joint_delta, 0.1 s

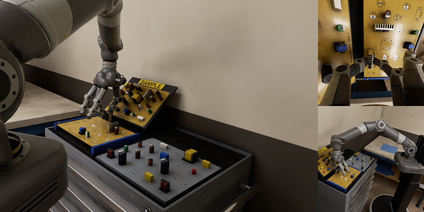R joints 4 58 29 63 -47 80 -150, 737 138 76, -6 3 -100, -87 49 7, 7, tips 0 -17 175, 30 101 174, 0 14 178, -30 95 176. Torso joints 899. Base. Camera -177 -329 378, 93 25 -26, 27 -96 5

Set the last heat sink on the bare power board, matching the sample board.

R501501501505502488506493t500511496i500507496m500482493r500500500 B500500500
